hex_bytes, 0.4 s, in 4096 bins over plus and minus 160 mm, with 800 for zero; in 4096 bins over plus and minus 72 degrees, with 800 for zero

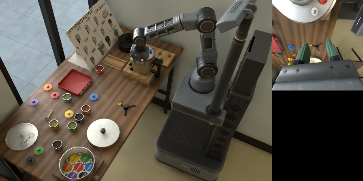R 24 1200 1169, 1 100 1, 98 0 -22, 45. Base. Camera 1420, 0 78 62, 100 0 0

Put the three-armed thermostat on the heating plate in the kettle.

485727A248017FD64C84D800800800
